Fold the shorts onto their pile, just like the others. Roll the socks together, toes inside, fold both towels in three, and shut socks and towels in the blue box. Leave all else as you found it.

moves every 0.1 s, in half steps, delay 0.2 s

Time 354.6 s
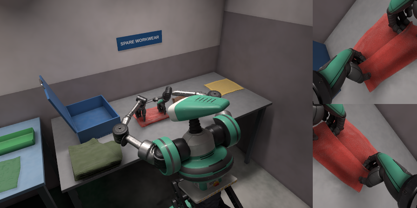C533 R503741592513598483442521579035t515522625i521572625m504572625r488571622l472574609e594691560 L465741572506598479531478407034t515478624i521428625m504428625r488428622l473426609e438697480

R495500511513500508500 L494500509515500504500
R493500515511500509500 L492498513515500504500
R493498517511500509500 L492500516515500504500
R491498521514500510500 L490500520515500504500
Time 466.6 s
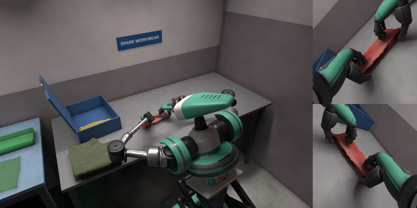C533 R505741577481598510414479546042t515519625i521575625m504576625r487576622l472577609e621697570 L476741556496598521520521404042t515482624i521425626m504425625r487424622l472422609e437700449

hold
hold
R500500500
hold
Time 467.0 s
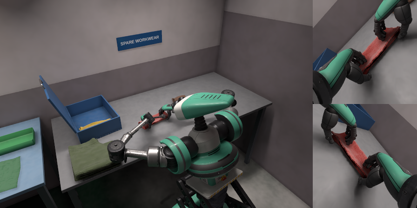C533 R505742577481598510414479546042t515519625i521575625m504576625r487576622l472577609e620697570 L476742556496598521520521404042t515482624i521425626m504425625r487424622l472422609e437701449

R500502500 L502502499
R500504500
R499504498 L500504500
R499504498 L500504500
R500504500 L500506500
R498504501 L500504500
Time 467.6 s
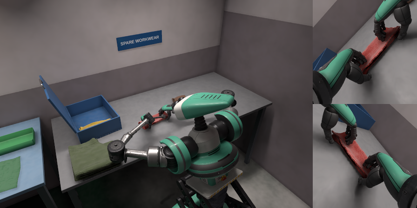C533 R505743577481598510414479546042t515519625i521575625m504576625r487576622l472577609e620698570 L476743556496598521520521404042t515482624i521425626m504425625r487424622l472422609e437701449

R498504501
R498506501
R500506500 L501504502
R500504500
hold
L498504501
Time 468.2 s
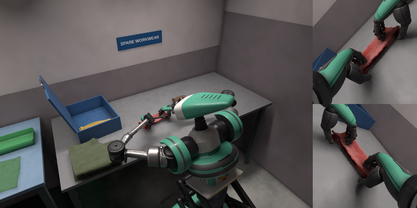C533 R505743577481598510414479546042t515519624i521575625m504575625r487576622l472577609e620698570 L476743556496598520520521404042t515482624i521425626m504425625r487424622l472422609e437701449

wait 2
R498506501499500498500t500506500i500495500m500495500r500495500l500495500 L498506501497500500500t500494500i500506500m500504500r500505500l500506500
R497506502495500493500 L498508504492500499500
R495508503495500489500t500506500i500495500m500495500r500495500l500495500 L499508506489498498500i500506500m500505500r500505500l500505500
R495508503495500489500t500505500i500495500m500495500r500495500l500495500 L497506507489498498500t500495500i500506500m500504500r500505500l500505500
R497506502496500491500t500504500i500495500m500495500r500495500l500495500 L498506504489500498500i500507499m500504500r500505500l500505500
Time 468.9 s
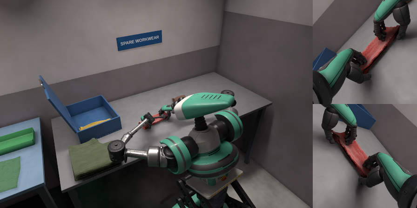C533 R504743578485599508413483547032t515524624i521571625m504571625r487571622l472572609e618697570 L476743556497599516520517403033t515477624i521429626m504429625r487429622l472428609e438701451

R498506501t500504500i500494500m500495500r500495500l500495500 Lt500496500i500507499m500504500r500506500l500505500
R498508501t500505500i500494500m500495500r500495500l500495500 L498508501t500496500i500507499m500504500r500506500l500505500
Rt500505500i500493500m500495500r500495500l500495500 L498508501t500496500i500506500m500504501r500506500l500505500
R500508500t500505500i500493500m500495500r500494500l500495500 L498508501t500496500i500506500m500504501r500506500l500505500
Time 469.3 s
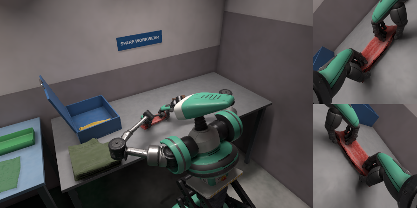C533 R504743578488599506413487547023t515528625i521566626m504567625r487565622l472566609e616697571 L476743557497599512520513403024t515472624i521434626m504434625r487435622l472434609e438700453

R500508500t500505500i500492499m500494500r500494500l500495500 L498508501t500496500i500507500m500504501r500506499l500505500
R498510501t500505500i500491499m500494500r500494500l500495500 L498508501t500495500i500508499m500505500r500507499l500505500
Rt499505500i500496499m500494500r500494500l500495500 L498508501t500495500i500509499m500506500r500506500l501505500
R501510502t499506499m500493499r500494499l500495500 Lt500494500i500503499m500506500r500505500l501505500
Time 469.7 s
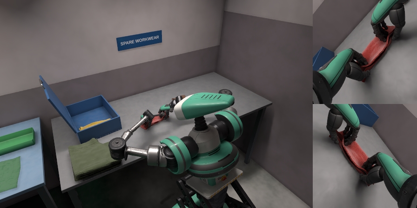C533 R503743578488599506413486547013t516534625i521561626m504562626r487558622l472560609e615697571 L476743557497599513520513403015t515468625i521438626m504438626r487442622l472440609e438700454

R501510502t499507499m500498499r500494499l501495500 L498508501t499494499m500506499r500506500l500505500
Rt499507499r500494500l501494500 Lt499493499m500502499r500506500l500505500
R498508501t499505499r500495500l500494500 L498510501t499493499r500506500l500505500
Rt500513495i499492497m501494498r500500499l500501500 L497508500t499497499i500502499m500502499r501499499l500501500
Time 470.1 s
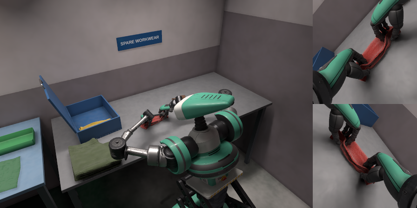C533 R503743578488599506413486547009t516537625i521560626m504561626r487552622l472553609e615697571 L476743558497599512520513403010t516465625i521440626m504441626r487448622l472447609e438700454

Rt502525489i499485495m501491497 Lt500485495i499509497m500506498r501499499l500498500
R501510502t503533483i499481492m501489495 L497508500t502474489i499515495m500510497
Rm500489496 Lt503467484i499519493m501512496
R503508500m500490496 L497508500
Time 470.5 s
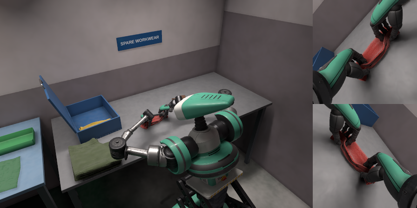C533 R503743579488599506413487547004t516540624i521559626m504559625r487553621l472554609e615697571 L476743558497599512520513403004t516461624i521441625m504442625r488448622l472447609e438700454

Rt503530485
Lm500510495r500501500l500501500
Lt502470485
hold
hold
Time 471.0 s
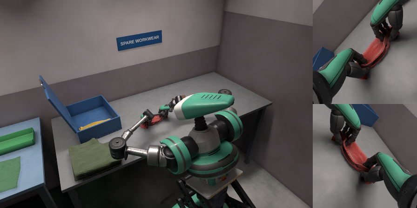C533 R503743578488599506413487547003t516540624i522558625m504559625r487553621l472554609e615697571 L476743558497599512520513403002t517460624i522442625m504443626r488449622l472447609e438700454

R501506502 L497506500
R501504502 L497502500
R500498503 L496498501
R500492503 L496494501
R500488503 L497490502
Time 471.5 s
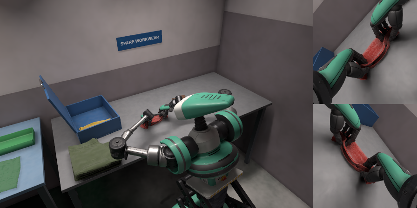C533 R503743579488599506413487547003t517540624i522558625m504558625r487553621l472554609e615696571 L476742558498599512520512403002t517460624i522442626m504443625r488449622l472447609e438700454

R500486503 L497486502
R497484502i498482493 L497484502
R498484501 L497484502
R498488501 L498488501
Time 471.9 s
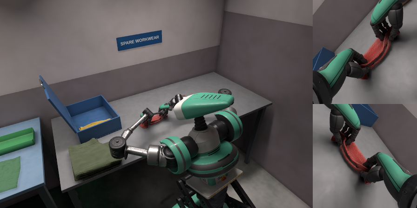C533 R502740579489599506413487547003t516540624i521558625m504557625r487553621l472554609e614695571 L475739559498599511520512403002t517460624i522442626m504443625r488449622l472447609e438699455

R501492502 L500492500
L500496500
R500498500
hold
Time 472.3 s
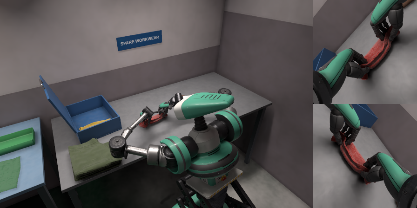C533 R502738580489599506413487547003t516540624i521558626m504557625r487553621l472554609e614695571 L475738559498599511520512403002t517460624i522442626m504443625r488449622l472447609e438698455

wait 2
R500494503 L500494503
R496488505 L497488507
R493482507 L494482509
R491478509 L493478510
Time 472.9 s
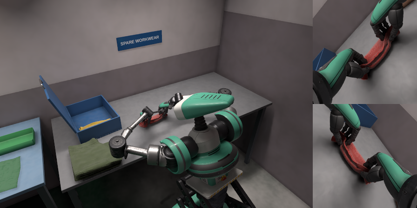C533 R502737580489599506413487547003t516540624i521558626m504557625r487553621l472554609e614694571 L474737560497599511520512403002t517460624i522442626m504443625r488449622l472447609e439698455

R489472513 L492472513
R489470515 L492470516
R489470515 L489470515
R489470515 L489470515500498500500
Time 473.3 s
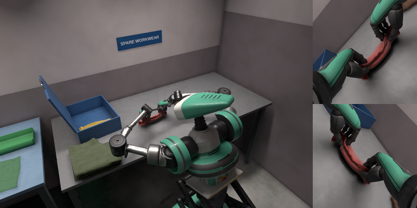C533 R500732582489599506413487547003t516540624i521558626m504557625r487553621l472554609e612693571 L473732562498599511520512403002t517460624i522442626m504443625r488449622l472447609e439696457

R486470515501500502500 L487470517500496500500
R486470515502500503500 L487470517497496500500
R486470515 L487472517497494500500e508482519
R488470514501500504500 L487470517497494500500e508478514
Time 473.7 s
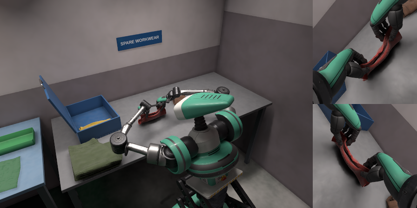C533 R497727585488599506413487547003t516540624i521558626m504557625r487553621l472554609e609691571 L470727565497599511522511403002t517460624i522442626m504443625r488449622l472447609e440694460

R488470511501500504500 L487468512497494500500
R490468510502500503500 L489468508497494500500
R490466507502500503500 L490466507497494500500
R490468507503500505500 L490468507
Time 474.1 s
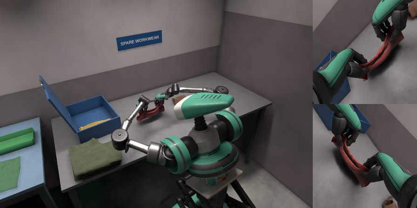C533 R494720588486599507413484547003t516540624i521558626m504557625r487553621l472554609e607689571 L468720568498600508526509404002t517460624i522442626m504443625r488449622l472447609e442690463

R491470504503500505500 L493468507500496500500
R492470503503500505500 L493470505500496500500m501510496
R496474501 L494474502500496500500
R498482501501500502500 L496482501
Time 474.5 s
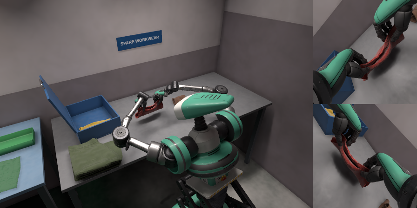C533 R492714589483598509414480546003t516540624i521558626m504557625r487553621l472554609e605688571 L466714569498600507529508405002t517460624i522442625m504443625r488449622l472447609e443688465

R498490501 L498490501500498500500i497518493
hold
hold
Lt503470485i500519492
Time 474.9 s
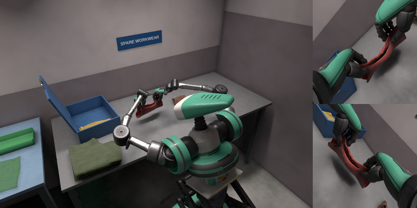C533 R492711590482598510414479546003t516540624i521558626m504557625r487553621l472554609e605687571 L465711570498600507531508405002t516460624i519442626m504444625r488449622l472447609e443687466

hold
R502500499
hold
hold
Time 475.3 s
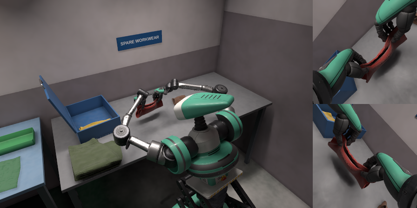C533 R492711590482598510414479546003t516540624i521558626m504557625r487553621l472554609e605687571 L465711570498600507531508405001t515460624i518442626m504445625r488449622l472447609e443687466

hold
hold
hold
R498492501501500502500 L497492500497500500500
